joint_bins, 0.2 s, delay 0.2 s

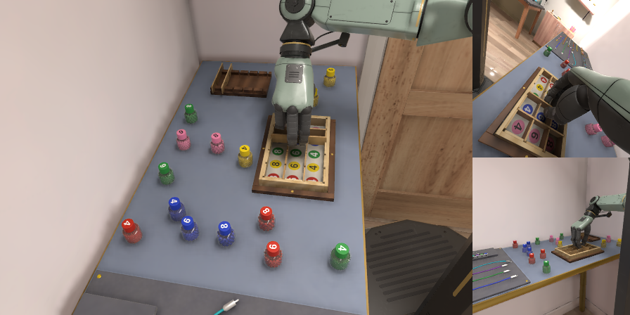R joints -52 7 82 40 -98 -102, 205 374 43, -6 3 -100, -91 40 7, 9, tips 19 42 148, 30 70 150, 9 70 150, -13 52 67. Torso joints 758. Base. Camera -350 592 574, 70 -9 -71, -21 -97 -8

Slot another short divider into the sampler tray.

128 127 133 128 124 131 24 128 128 128 128 128 128 128 128 128 128 127 131 128 128 128 128
